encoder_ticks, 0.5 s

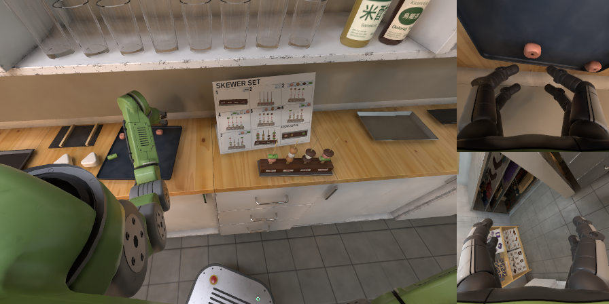R joints 47 -15 51 87 84 129 -14, 215 -615 101, -44 -61 -66, -1 74 -68, 126, tips 18 -74 147, 18 74 147, -18 74 147, -18 -74 147. L joints 37 25 12 85 151 105 50, 591 552 70, 50 28 -82, -48 87 0, 44, tips 19 30 146, 18 -30 147, -18 -30 146, -18 30 146. Torso joints 677. Base. Head 19 52. Camera 103 25 666, 58 20 -79, 33 -94 0
2587,1875,2624,3037,3006,3520,1883,126,18,-74,147,18,74,147,-18,74,147,-18,-74,147,2463,2330,2182,3019,3765,3248,2619,44,19,30,146,18,-30,147,-18,-30,146,-18,30,146,677,0,0,2048,2270,2643

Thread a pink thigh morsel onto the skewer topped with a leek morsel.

2587,1875,2624,3037,3006,3521,1883,126,18,-74,147,18,74,147,-18,74,147,-18,-74,147,2458,2322,2167,3012,3774,3208,2651,44,19,30,146,18,-30,146,-18,-30,146,-18,30,146,677,0,0,2048,2271,2642
